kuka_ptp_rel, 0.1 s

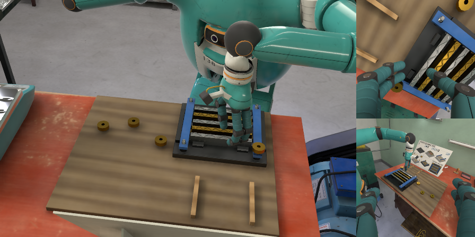R joints 21 66 95 143 -45 86 -88, 247 -266 318, 63 71 -32, 78 -58 23, 126, tips 0 -75 146, 12 74 147, -12 74 147. L joints 117 61 -70 104 -81 95 -65, 500 121 89, 0 0 -100, -71 -70 0, 38, tips 0 28 145, 12 -27 146, -12 -27 146. Torso joints 348. Base. Camera 1238 272 725, -73 -27 -63, -38 93 3

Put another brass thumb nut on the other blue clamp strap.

L: PTP_REL {A1 0.69, A2 -1.88, A3 -0.46, A4 -1.43, A5 -0.11, A6 -0.05, A7 10.43}
L: GRIP(37.9)
